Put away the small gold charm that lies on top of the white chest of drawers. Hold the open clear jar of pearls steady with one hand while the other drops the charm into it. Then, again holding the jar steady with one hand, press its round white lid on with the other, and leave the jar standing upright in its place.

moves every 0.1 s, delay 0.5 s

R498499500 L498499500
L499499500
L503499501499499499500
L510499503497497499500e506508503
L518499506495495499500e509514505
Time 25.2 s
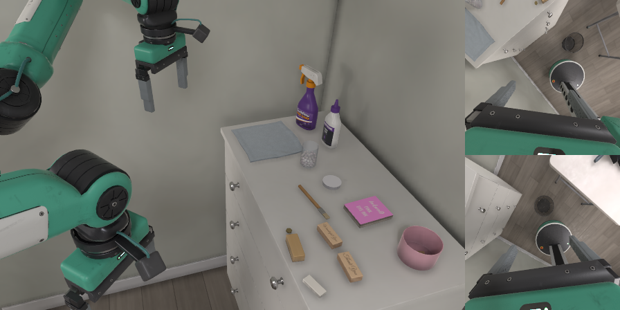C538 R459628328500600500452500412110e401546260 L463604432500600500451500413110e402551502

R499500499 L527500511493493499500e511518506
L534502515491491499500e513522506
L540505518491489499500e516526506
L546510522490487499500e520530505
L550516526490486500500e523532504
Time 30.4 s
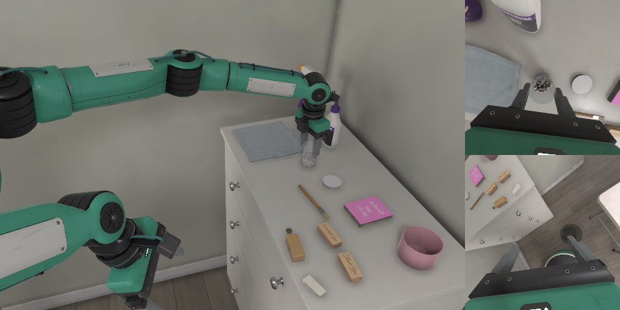C538 R475645346542589517493522403102e408554265 L561679486507600503544499410051e466606472

hold
hold
R499499500
hold
R498498500
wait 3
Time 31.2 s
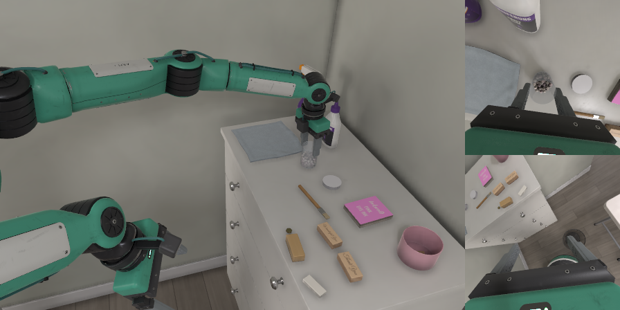C538 R476645347545587519497523403102e408555265 L561679486507600503544499410051e466606472

R502503504500498497500 L496490497
R506506509501495493500 L494479492
R509510513502492490500 L489470483e491484515
R510513516503490487500 L484468471
R511515518503489486500 L479477460
R512516519503488485500 L476489452
R514515520504488485500 L475496449500500501500
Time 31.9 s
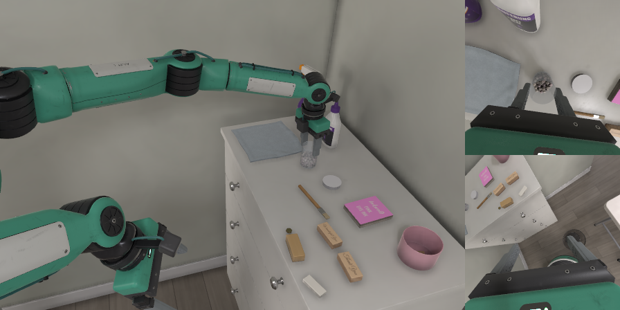C538 R477646348547586520499523403102e409556266 L560677486506600503543500410051e464604475

R514516520504488485500 L474499449
R513516519503488485500 L474499449
R512515519503488484500 L474499449
R512514520503488484500e500565495 L473498449e503499498
R512515520503488485500e496573496 L474499449e505498494
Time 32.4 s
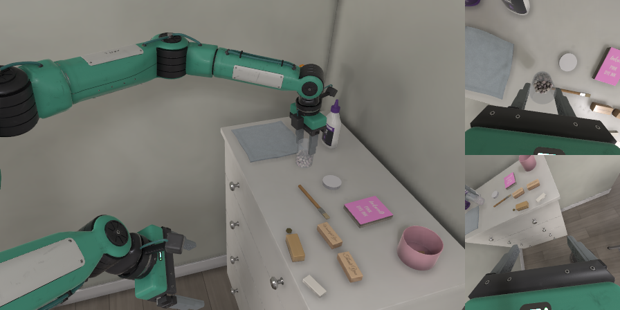C538 R483653356559574533521525405102e414566265 L552667470507600503543500410051e457599484

R512515521504488485500e490581499 L474499448500500500500
R513515521504488485497e484586506 L474499448
R516517523503488484500e484580518 L474499449
R519517527503489484489e489563531 L474499450
R522518532503490486500e496545542 L473499451
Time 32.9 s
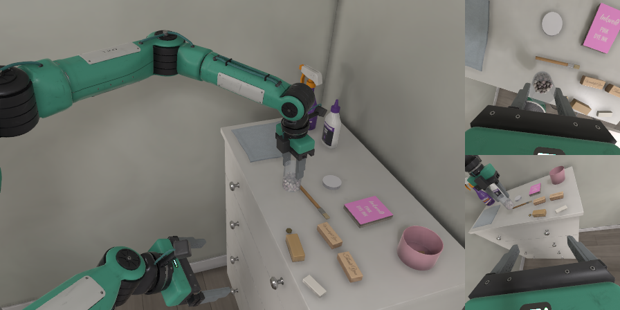C538 R492662369568552552550519416102e416602262 L537667441506600503544500410051e455598486

R523517534503491488496 L473499454
R519513527503493490500 L474499459
R512507518502496493500 L475499464
R505502508501498497500 L475498466
L476498467
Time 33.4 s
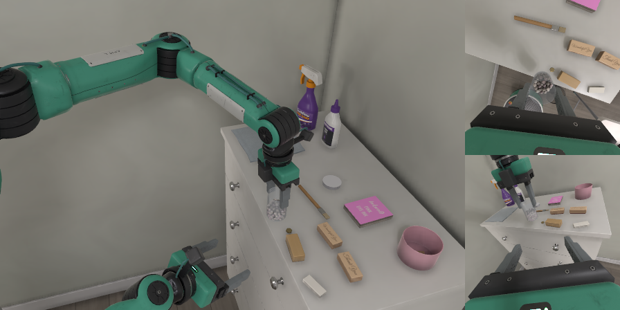C538 R501671382565531569571507430090e410637273 L524667414506600503544500410051e460599480

L479498473
L484499480
R499499500 L491499490
hold
L498498500
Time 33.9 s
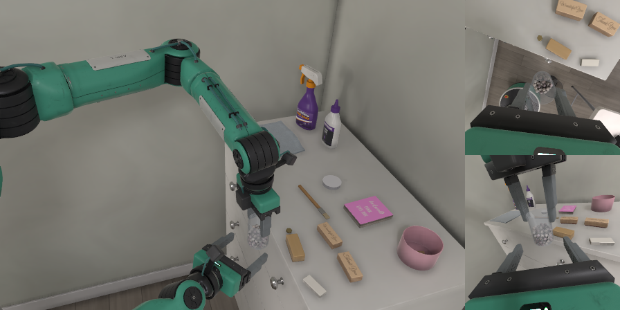C538 R509677392561521576578500437086e412641285 L512668396506600503544500410051e465600475

hold
hold
hold
hold
R498499499
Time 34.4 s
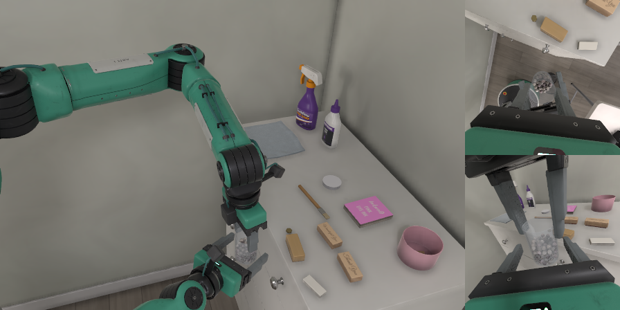C538 R509677392561521576578500437086e412641286 L506668387506600503544500410051e468601471

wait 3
R498499499500500500486
R498499500500500500460 L497499500
R498499500500500500460
R498498500500500500460 L498498500500500499500
R498498500500500500490
R498498500500500500490
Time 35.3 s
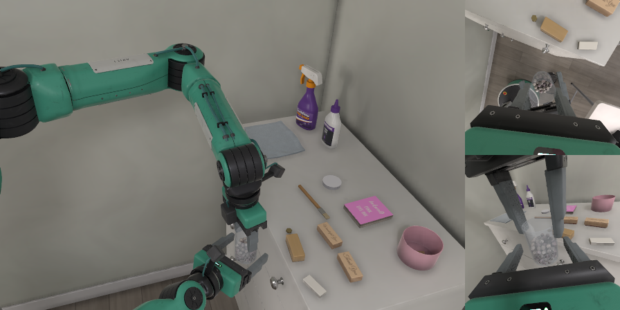C538 R509677392561521576578500437085e412641285 L506667387506600503544500410051e468601471

R498499500500500500490
hold
hold
hold
hold
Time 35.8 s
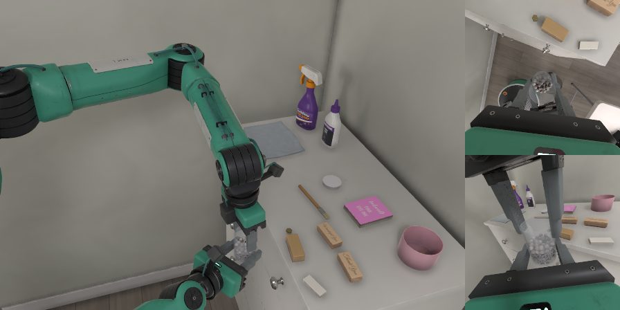C538 R509677392562521576578500437051e412641285 L505667387506600503544500410051e467601471

L499499499500500500517
hold
hold
hold
L498493500
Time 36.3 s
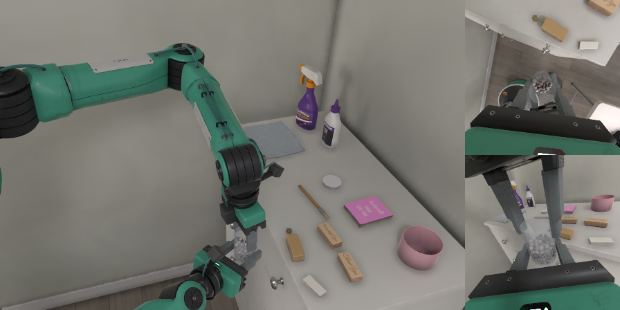C538 R509677392562521576578500437051e412641285 L505667387506600503543500410051e467601471

L498481500
L506477507
L519481519
L529491529500497500497
L534502534499493500500
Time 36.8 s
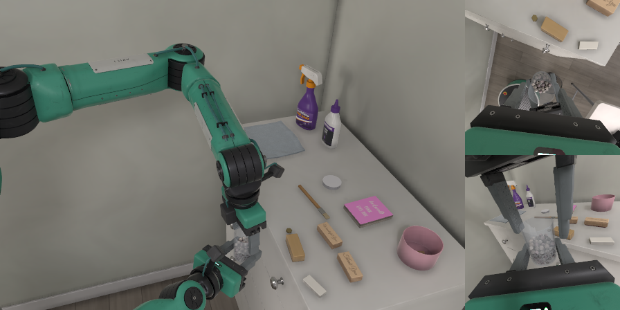C538 R509677392562521576578500437051e412641285 L505667387506600503543500410068e468601471

L531512531499489500492
L523517523499485501500
L516519516499482501494
L513519513499481501500e502503497
L513519513499480501493e503502496
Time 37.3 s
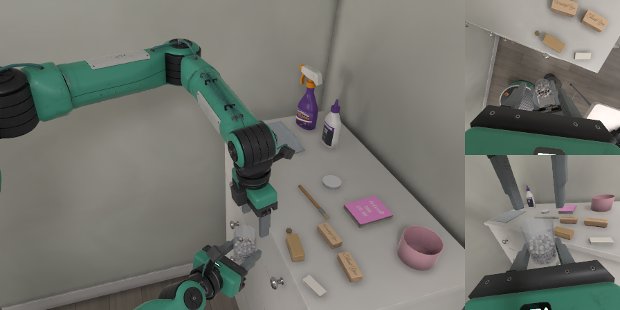C538 R509677392562521576578500437051e412641285 L515660396506600503546500411065e465599475

L513518514499481501500
L513521514499482501494
L512526513499484500500
L510526511499489500497
L507523507499494500500
